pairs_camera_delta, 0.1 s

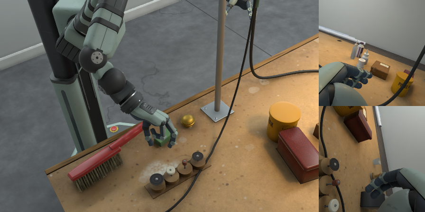R 3 94 952, 15 92 36, 93 -1 -36, 41, tips 13 13 105, 20 66 105, 5 67 105, -8 34 55. L 264 -301 1242, -28 89 -36, -93 -16 33, 81, tips 13 10 103, 18 -89 104, 3 -89 105, -11 -90 102. Camera 863, -8 -71 -70

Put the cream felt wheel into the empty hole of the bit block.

R: position x=-13 y=-21 z=+1 rotation rx=+0.1 ry=-0.1 rz=+0.0 grip=+11 thumb thumb_x=+0 thumb_y=-7 thumb_z=+0 index index_x=+0 index_y=+7 index_z=+0 middle middle_x=+0 middle_y=+7 middle_z=+0 ring ring_x=+0 ring_y=+0 ring_z=+0 | L: position x=+0 y=+0 z=+0
